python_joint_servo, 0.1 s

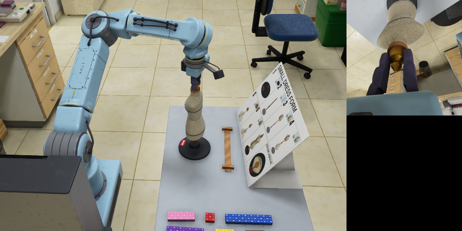R joints 2 60 -101 105 22 112 146, 324 -366 320, 1 1 -100, -92 39 -1, 22. Torso joints 541. Base. Camera -571 -374 971, 75 7 -66, 7 -100 -3
arm.servo_j([0.044, 1.041, -1.757, 1.829, 0.380, 1.960, 2.543])
arm.gripper.move(0.022)
torso.move(0.541)
base.move(0.000, 0.000, 0.000)

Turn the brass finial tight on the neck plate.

arm.servo_j([0.056, 1.122, -1.828, 1.839, 0.373, 2.077, 2.709])
arm.gripper.move(0.000)
